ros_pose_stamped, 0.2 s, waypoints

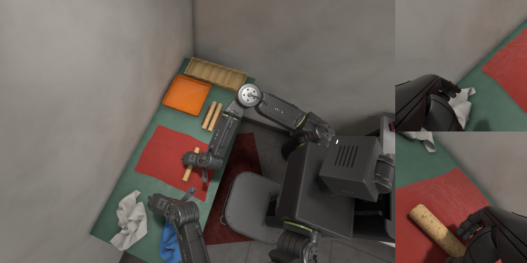R 503 13 826, 0 -5 -100, 100 5 0, 35, tips 13 15 105, 18 63 106, 4 63 105, -11 63 102, -24 65 92. L 522 217 981, 1 1 -100, -100 0 -1, 81, tips 13 10 103, 18 -89 104, 3 -90 105, -11 -90 102, -24 -88 86. Base. Camera 383 213 1783, 15 -36 -92, -93 -36 -1
right_pose: {position: {x: 0.5035, y: 0.0128, z: 0.8255}, orientation: {x: 0.690, y: 0.723, z: -0.016, w: 0.017}}
right_gripper: {position: 0.0354}
right_thumb: {thumb_x: 0.0128, thumb_y: 0.0152, thumb_z: 0.1047}
right_index: {index_x: 0.0179, index_y: 0.0629, index_z: 0.1055}
right_middle: {middle_x: 0.0037, middle_y: 0.0633, middle_z: 0.1051}
right_ring: {ring_x: -0.0105, ring_y: 0.0631, ring_z: 0.1017}
right_little: {little_x: -0.0237, little_y: 0.0651, little_z: 0.0917}
left_pose: {position: {x: 0.5217, y: 0.2167, z: 0.9815}, orientation: {x: -0.708, y: 0.706, z: 0.000, w: 0.006}}
left_gripper: {position: 0.0806}
left_thumb: {thumb_x: 0.0126, thumb_y: 0.0103, thumb_z: 0.1033}
left_index: {index_x: 0.0177, index_y: -0.0890, index_z: 0.1043}
left_middle: {middle_x: 0.0033, middle_y: -0.0895, middle_z: 0.1052}
left_ring: {ring_x: -0.0106, ring_y: -0.0901, ring_z: 0.1021}
left_little: {little_x: -0.0237, little_y: -0.0879, little_z: 0.0857}
base: {forward: 0.0000, left: 0.0000, turn_left: 0.000}

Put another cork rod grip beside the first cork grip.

right_pose: {position: {x: 0.5032, y: 0.0122, z: 0.8543}, orientation: {x: 0.691, y: 0.723, z: -0.016, w: 0.013}}
right_gripper: {position: 0.0359}
right_thumb: {thumb_x: 0.0121, thumb_y: 0.0147, thumb_z: 0.1047}
right_index: {index_x: 0.0179, index_y: 0.0637, index_z: 0.1055}
right_middle: {middle_x: 0.0037, middle_y: 0.0634, middle_z: 0.1051}
right_ring: {ring_x: -0.0105, ring_y: 0.0632, ring_z: 0.1017}
right_little: {little_x: -0.0236, little_y: 0.0653, little_z: 0.0917}
left_pose: {position: {x: 0.5216, y: 0.2167, z: 0.9816}, orientation: {x: -0.708, y: 0.706, z: -0.001, w: 0.005}}
base: {forward: 0.0001, left: -0.0001, turn_left: 0.000}
